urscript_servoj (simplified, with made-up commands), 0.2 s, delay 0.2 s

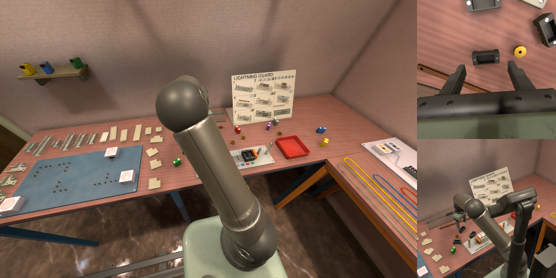R joints -41 35 -47 101 30 58 -41, 549 61 78, -1 0 -100, -40 92 0, 71. Torso joints 472. Base. Head -12 49. Camera 9 134 631, 65 -13 -75, -20 -98 0
servoj([-0.7226, 0.6146, -0.8210, 1.7593, 0.5222, 1.0074, -0.7102])
rq_move(91)
set_torso([0.472])
set_base([0.000, 0.000, 0.0000])
set_head([-0.2014, 0.8499])

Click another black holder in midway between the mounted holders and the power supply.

servoj([-0.6898, 0.6707, -0.7778, 1.7894, 0.5751, 0.9268, -0.7528])
set_base([0.000, 0.000, -0.0001])
set_head([-0.2003, 0.8500])
